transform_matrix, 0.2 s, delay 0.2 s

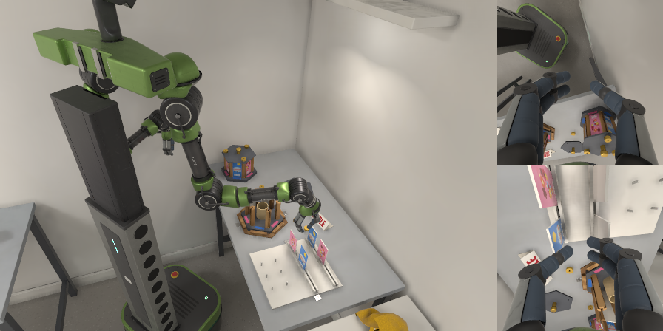R 355 -590 997, -4 4 -100, -82 57 6, 20, tips 0 -19 145, 12 18 147, -12 18 147. L 350 220 1068, 0 0 -100, 87 50 0, 29, tips 0 24 145, 12 -23 147, -12 -23 147. Base. Camera -539 -930 2020, 65 47 -60, 59 -81 1
right matrix: -0.575 -0.817 -0.043 0.355 -0.818 0.574 0.035 -0.590 -0.004 0.055 -0.998 0.997; gripper: 0.020; thumb: 0.000 -0.019 0.145; index: 0.012 0.018 0.147; middle: -0.012 0.018 0.147
left matrix: -0.496 0.868 0.002 0.350 0.868 0.496 -0.001 0.220 -0.002 0.001 -1.000 1.068; gripper: 0.029; thumb: 0.000 0.024 0.145; index: 0.012 -0.023 0.147; middle: -0.012 -0.023 0.147
base: 0.000 0.000 0.000

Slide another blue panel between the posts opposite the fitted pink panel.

right matrix: -0.581 -0.809 -0.086 0.389 -0.814 0.579 0.054 -0.616 0.006 0.101 -0.995 0.985
left matrix: -0.496 0.868 0.002 0.350 0.868 0.496 -0.003 0.220 -0.003 0.001 -1.000 1.068; thumb: 0.000 0.023 0.145
